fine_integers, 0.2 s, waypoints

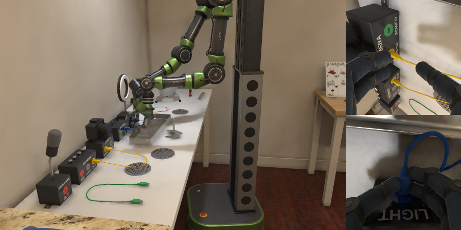R 552 -65 50, 13 3 -99, 9 100 4, 6, tips 0 -11 143, 12 14 146, -12 12 147. L 539 276 126, 64 19 -74, -76 25 -60, 31, tips 0 24 145, 12 -24 147, -12 -23 146. Base. Camera 339 1678 653, -1 -95 -32, -100 2 -3
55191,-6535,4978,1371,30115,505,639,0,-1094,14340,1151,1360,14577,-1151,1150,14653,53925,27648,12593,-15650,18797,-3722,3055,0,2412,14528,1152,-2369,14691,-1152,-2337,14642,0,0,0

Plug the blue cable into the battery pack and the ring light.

56985,-6863,5330,1384,30030,516,0,0,2279,11950,1151,-1607,12981,-1152,-1914,12857,54016,27613,12542,-15528,18968,-3728,3043,0,2456,14476,1152,-2357,14697,-1151,-2293,14632,8,16,0
